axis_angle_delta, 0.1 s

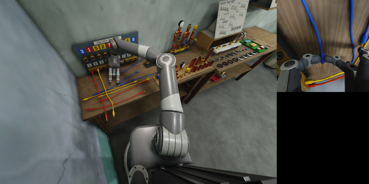R 678 310 34, -10 29 -95, -99 -15 5, 7, tips 0 -18 157, 30 113 166, 0 13 160, -30 94 176. Base. Camera 11 149 691, 56 -6 -83, -11 -99 0

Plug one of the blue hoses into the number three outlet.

position: 0.0 0.0 0.0; rotation: 1.00 0.06 -0.07 0.1; gripper: 0.0; thumb: 0.0 0.4 -0.2; index: 0.0 -0.8 0.5; middle: 0.0 -0.9 -0.5; ring: 0.0 0.0 0.1
base: 0.0 0.0 0.0
